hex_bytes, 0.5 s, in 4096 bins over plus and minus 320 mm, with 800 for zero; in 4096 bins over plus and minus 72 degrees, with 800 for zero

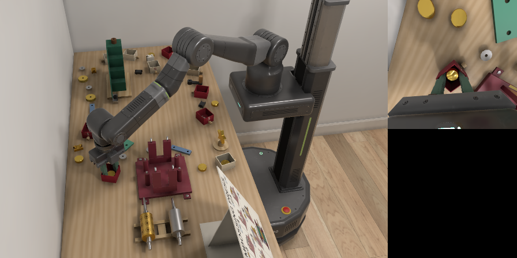R -270 1066 958, 0 100 0, 72 0 70, 32. Base. Camera 1097, 1 67 74, 100 -2 0

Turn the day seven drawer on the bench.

8028028147FC7FEA8FAE2800800800
